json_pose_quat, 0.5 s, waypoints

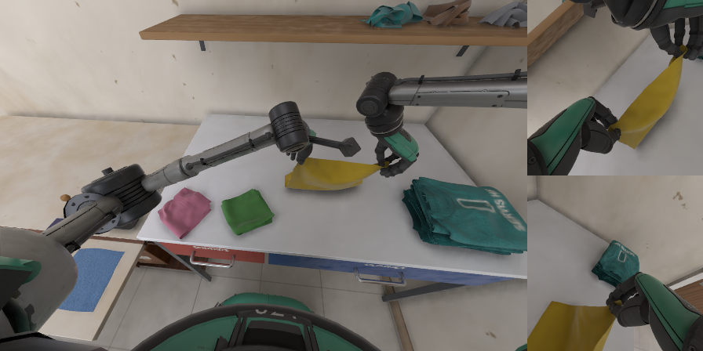R 475 -277 1003, 7 0 -100, -14 -99 0, 0, tips 17 49 121, 25 54 125, 4 54 126, -12 48 121, -27 50 110. L 468 -61 1002, 9 -4 -99, -94 31 -10, 0, tips 15 -47 121, 19 -56 125, 4 -54 124, -12 -51 122, -27 -53 110. Base. Head 6 46. Camera 109 8 1353, 64 7 -76, 10 -99 -1
{"right": {"position": [0.475, -0.277, 1.003], "rotation": [0.000, 0.997, -0.072, 0.033], "gripper": 0.000, "thumb": [0.017, 0.049, 0.121], "index": [0.025, 0.054, 0.125], "middle": [0.004, 0.054, 0.126], "ring": [-0.012, 0.048, 0.121], "little": [-0.027, 0.050, 0.110]}, "left": {"position": [0.468, -0.061, 1.002], "rotation": [0.026, -0.585, 0.810, -0.043], "gripper": 0.000, "thumb": [0.015, -0.047, 0.121], "index": [0.019, -0.056, 0.125], "middle": [0.004, -0.054, 0.124], "ring": [-0.012, -0.051, 0.122], "little": [-0.027, -0.053, 0.110]}, "base": [0.000, 0.000, 0.000], "head": [0.101, 0.799]}

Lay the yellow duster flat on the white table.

{"right": {"position": [0.356, -0.278, 0.880], "rotation": [0.001, 0.996, -0.054, 0.071], "thumb": [0.019, 0.068, 0.110], "index": [0.020, 0.038, 0.118], "middle": [0.005, 0.046, 0.121], "ring": [-0.012, 0.049, 0.121]}, "left": {"position": [0.350, -0.060, 0.880], "rotation": [0.061, -0.583, 0.804, -0.095], "thumb": [0.019, -0.066, 0.110], "index": [0.020, -0.041, 0.119], "middle": [0.005, -0.048, 0.121]}}
